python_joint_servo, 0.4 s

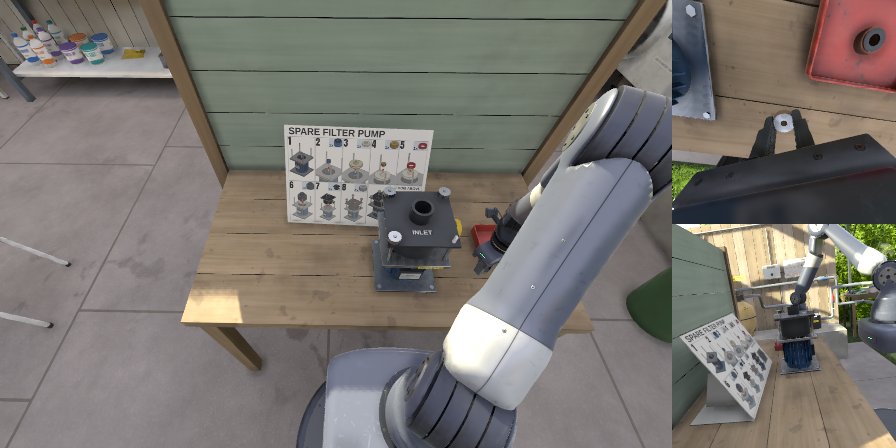R joints 33 52 96 0 32 -60, 417 -228 63, 0 0 -100, 45 -89 0, 25. Torso joints 503. Base. Camera 14 155 800, 59 2 -81, 4 -100 0
arm.servo_j([0.569, 0.907, 1.669, 0.002, 0.567, -1.041])
arm.gripper.move(0.025)
torso.move(0.503)
base.move(0.000, 0.000, 0.000)

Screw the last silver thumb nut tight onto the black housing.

arm.servo_j([0.541, 0.662, 1.714, 0.004, 0.768, -1.644])
arm.gripper.move(0.000)
